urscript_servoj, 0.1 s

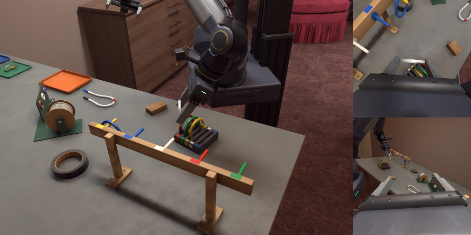R joints 22 20 14 112 66 71 29, 430 -76 273, 12 99 -11, 93 -8 36, 110. L joints -15 36 -112 120 70 78 50, 267 479 138, 53 -7 -84, -12 -99 0, 69. Torso joints 461. Camera 322 1131 580, -5 -81 -58, -99 10 -6
servoj([0.3802, 0.3457, 0.2489, 1.9562, 1.1446, 1.2315, 0.4994]) # right
rq_move(0) # right
servoj([-0.2646, 0.6229, -1.9624, 2.0957, 1.2172, 1.3643, 0.8679]) # left
rq_move(96) # left
set_torso([0.461])

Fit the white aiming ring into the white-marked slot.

servoj([-0.2081, 0.5617, -1.9094, 2.0543, 1.1116, 1.3946, 0.7418]) # left
rq_move(118) # left
